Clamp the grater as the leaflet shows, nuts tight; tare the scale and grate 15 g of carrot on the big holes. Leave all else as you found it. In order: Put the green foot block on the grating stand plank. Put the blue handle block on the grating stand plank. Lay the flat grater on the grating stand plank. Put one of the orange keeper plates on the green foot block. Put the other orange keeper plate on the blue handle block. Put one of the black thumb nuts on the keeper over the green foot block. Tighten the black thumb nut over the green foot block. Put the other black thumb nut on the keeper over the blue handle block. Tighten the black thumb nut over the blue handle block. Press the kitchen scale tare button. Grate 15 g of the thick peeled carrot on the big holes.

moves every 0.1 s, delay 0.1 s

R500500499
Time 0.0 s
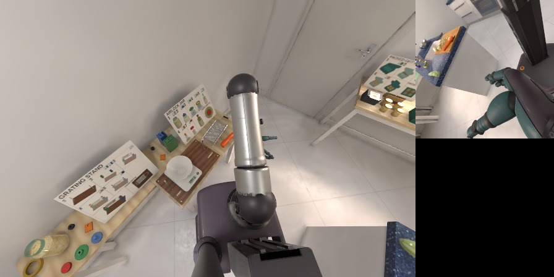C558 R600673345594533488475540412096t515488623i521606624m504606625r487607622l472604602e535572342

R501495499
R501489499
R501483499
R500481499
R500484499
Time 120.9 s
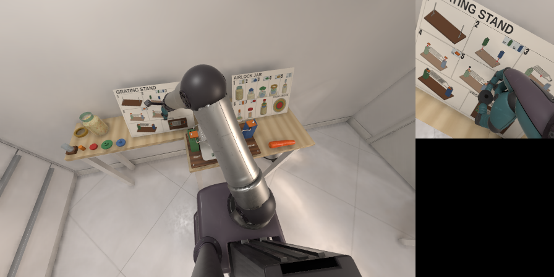C558 R442654387474596492471500596014t517527606i517566608m506545562r490542556l478542551e505547311

R535496475500489500500
R544496467500485500500
R550495462500483500500
R552494460500481501500
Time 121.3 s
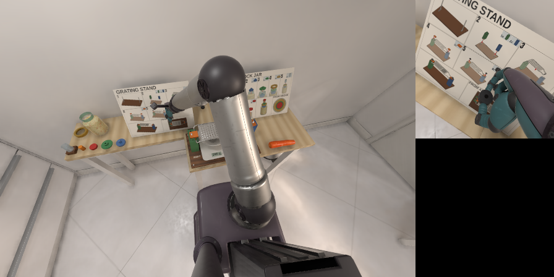C558 R451653381475596490462500593014t517527606i517566608m506545562r490542556l478542551e517543313

R553494459500480501500
R553494459500480501500
R553494459500480500500
R552494460500481500500
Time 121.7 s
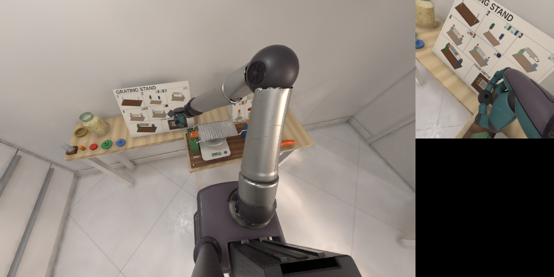C558 R467652369477596485445500583014t517527606i517566608m506545562r490542556l478542551e543540316

R545495464500484500500
R537496471500487501500
R524498481499491501500
hold
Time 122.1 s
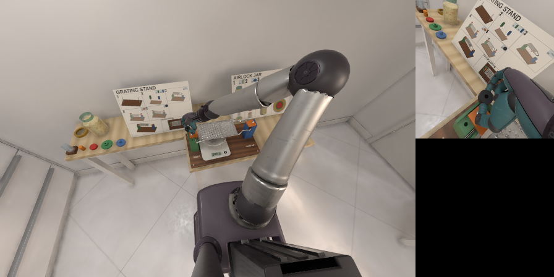C558 R481651358480596482431499572014t517527606i517566608m506545562r490542556l478542551e564541312

hold
hold
hold
hold
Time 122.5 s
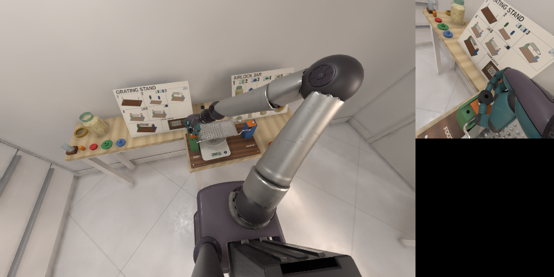C558 R484651356481596480428500569014t517527606i517566608m506545562r490542556l478542551e569542311

hold
hold
hold
R500500499
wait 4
R501502499
R501504498500500499500
R501506498
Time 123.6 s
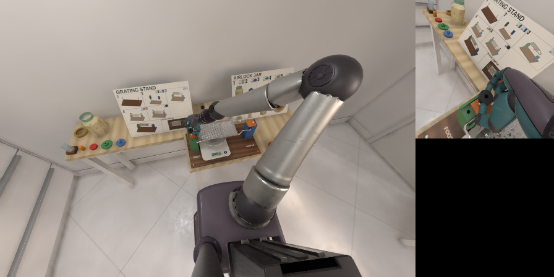C558 R484651356481596480428500569014t517527606i517566608m506545562r490542556l478542551e569543312

R501507498
R501506499
R501506499501500500500
R500506500
